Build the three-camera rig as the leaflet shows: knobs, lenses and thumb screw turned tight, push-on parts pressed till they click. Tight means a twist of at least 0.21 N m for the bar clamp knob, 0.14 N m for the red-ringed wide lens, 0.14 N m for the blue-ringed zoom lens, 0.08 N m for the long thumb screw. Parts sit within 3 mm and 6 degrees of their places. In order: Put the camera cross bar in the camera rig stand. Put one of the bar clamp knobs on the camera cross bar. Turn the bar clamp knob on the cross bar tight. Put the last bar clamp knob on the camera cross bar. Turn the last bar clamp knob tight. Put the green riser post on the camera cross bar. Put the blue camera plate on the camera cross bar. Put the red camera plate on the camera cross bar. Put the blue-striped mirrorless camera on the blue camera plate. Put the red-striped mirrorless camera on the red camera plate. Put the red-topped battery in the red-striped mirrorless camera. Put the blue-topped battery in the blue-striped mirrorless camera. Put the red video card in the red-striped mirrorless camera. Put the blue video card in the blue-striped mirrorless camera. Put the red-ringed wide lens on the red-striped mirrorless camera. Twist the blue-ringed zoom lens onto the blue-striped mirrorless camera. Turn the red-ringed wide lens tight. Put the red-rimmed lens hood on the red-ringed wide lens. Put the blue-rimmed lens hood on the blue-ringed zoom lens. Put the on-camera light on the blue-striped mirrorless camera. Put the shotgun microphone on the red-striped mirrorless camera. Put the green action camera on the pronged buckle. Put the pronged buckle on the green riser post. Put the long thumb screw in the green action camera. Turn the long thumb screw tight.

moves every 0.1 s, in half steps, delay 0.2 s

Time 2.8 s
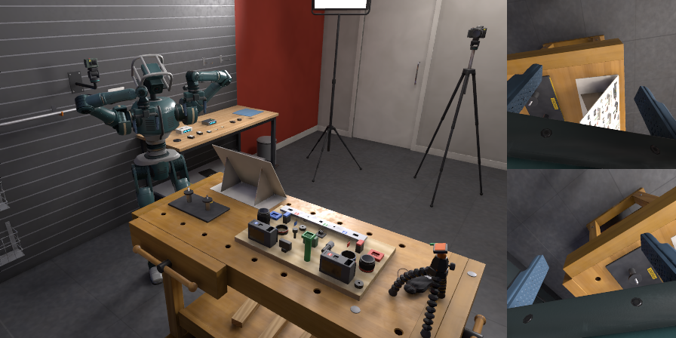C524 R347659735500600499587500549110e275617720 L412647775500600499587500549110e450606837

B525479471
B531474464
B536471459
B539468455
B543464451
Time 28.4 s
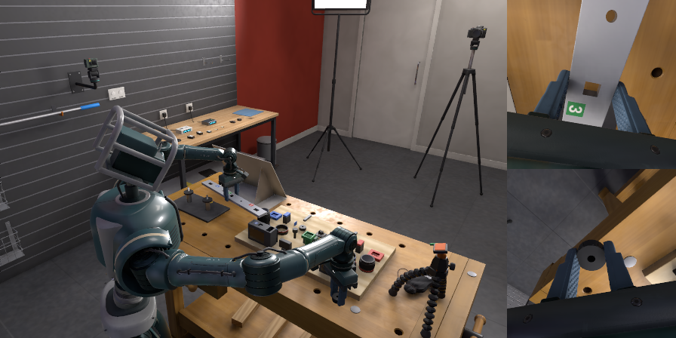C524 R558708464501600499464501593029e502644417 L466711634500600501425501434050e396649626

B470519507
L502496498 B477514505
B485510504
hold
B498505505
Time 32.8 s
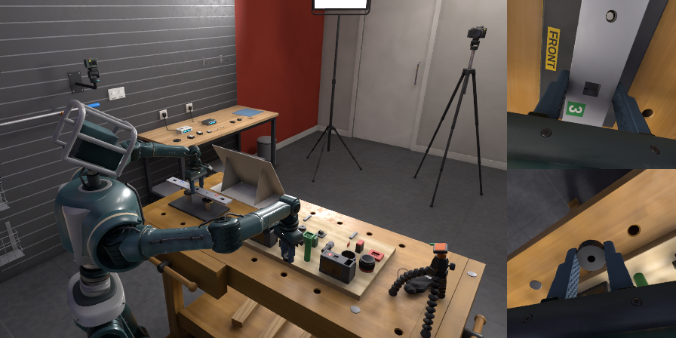C524 R527708513501600500447500585029e478644456 L422723673500600501439500421050e356652642

L498496500
hold
hold
hold
L500506498
L500518498
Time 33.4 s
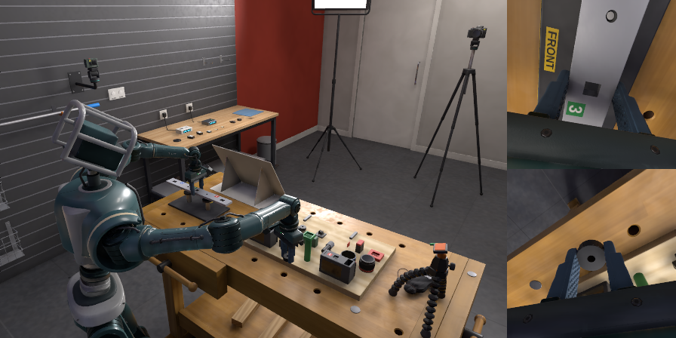C524 R527708513501600500447500585029e478644456 L422724673500600501439500421050e356653642

L500520500
L500512500
L500502498
L500498498
hold
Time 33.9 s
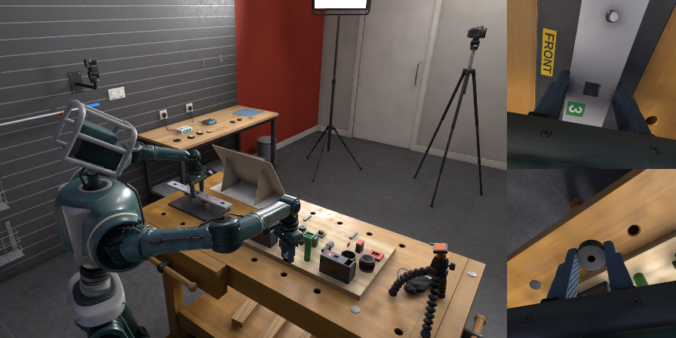C524 R527708513501600500447500585029e478644456 L422728673500600501439500421050e357655642

hold
L500500500500500500514
hold
hold
hold
L498494500
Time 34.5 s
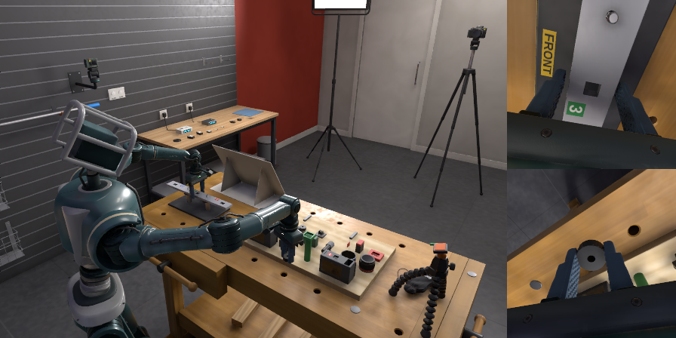C524 R527708512501600500447500585029e478644456 L422728673500600500439500421064e357655642

L498478500
L503460496500490500486
L508448489500474500500e502470498
L516452476500448500500
L524470465500422502500
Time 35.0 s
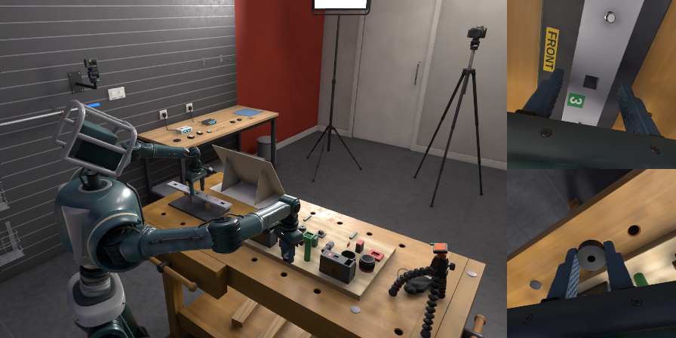C524 R527708513501600500447500585029e478644456 L423723672500600500443500418059e356653642

L531486456498402502500
L534492453500392500500
L534492451500390500500
L534490451500390500500
L534490453500390500500e528482490
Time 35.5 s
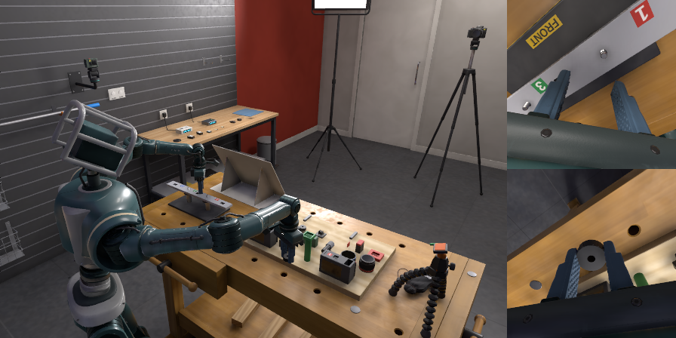C524 R527708513501600500447500585029e478644456 L430716663500600501516501401050e360648641

L534492453500390500500e528480488
L534492453500390500500
L534492453500392500500
L533490457500398500500
L529492460498408500500
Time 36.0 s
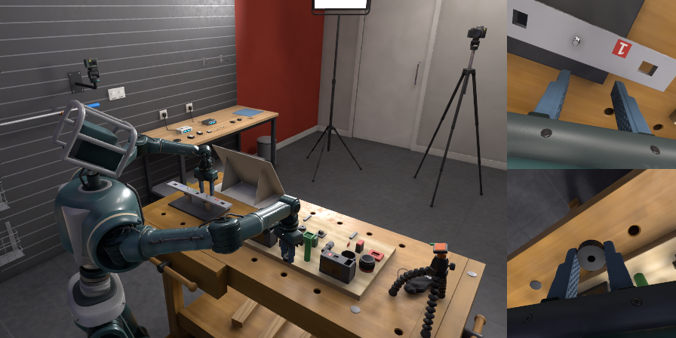C524 R527708513501600500447500585029e478644456 L439714650500600501591501459050e367644638

L521496473500432500500
L510498485500464500500
L503500494500486500500
hold
L500500500
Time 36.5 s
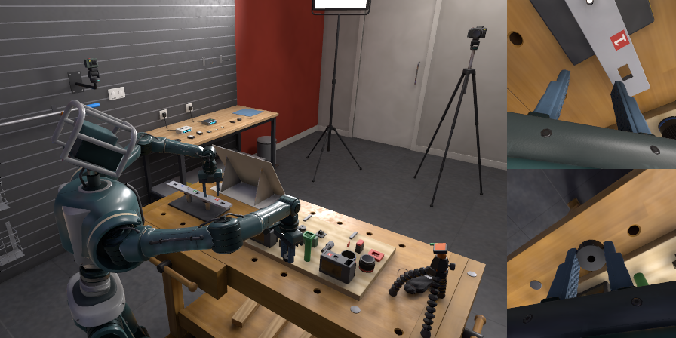C524 R527708513501600500447500585029e478644456 L445713643500600500598500518050e372642636

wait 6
B500500502
B501501508
B501502516
L500502502 B502503525
B503503534
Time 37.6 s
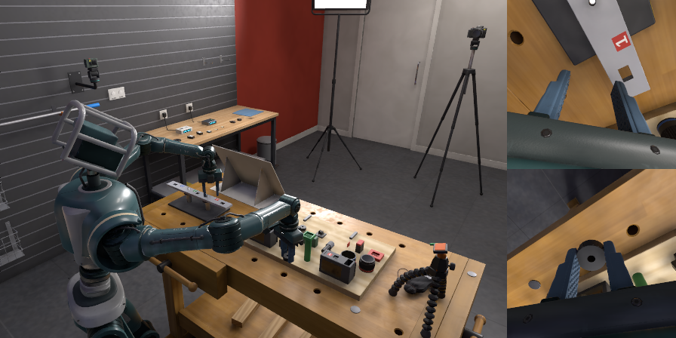C524 R527708514501600500447500585029e479644457 L444713644500600500598500519050e371642636

B504504543
B504505551
B504507558
B505507564
B506508570
